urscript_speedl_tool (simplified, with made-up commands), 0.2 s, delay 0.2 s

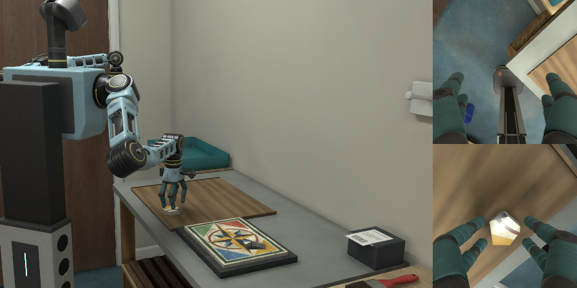R -146 582 1637, 1 100 0, -41 0 -91, 54, tips 19 -35 131, 19 35 131, -19 35 131, -19 -36 131. L -433 309 2074, 0 100 0, 94 0 -34, 112, tips 19 66 131, 19 -66 131, -19 -66 131, -19 66 131. Base. Camera 636, 0 22 98, 100 -2 0

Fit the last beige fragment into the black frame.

right: speedl(in_tool([0.000, 0.000, 0.000, 0.00, 0.00, 0.00]), a=5)
right: rq_move(133)
right: set_thumb([0.000, 0.000, 0.000])
right: set_index([0.000, 0.000, 0.000])
right: set_middle([0.000, 0.000, 0.000])
right: set_ring([0.000, 0.000, 0.000])
left: speedl(in_tool([0.000, 0.000, 0.000, 0.00, 0.00, 0.00]), a=5)
left: rq_move(0)
left: set_thumb([0.000, 0.000, 0.000])
left: set_index([0.000, 0.000, 0.000])
left: set_middle([0.000, 0.000, 0.000])
left: set_ring([0.000, 0.000, 0.000])
set_base([0.000, 0.000, 0.00])
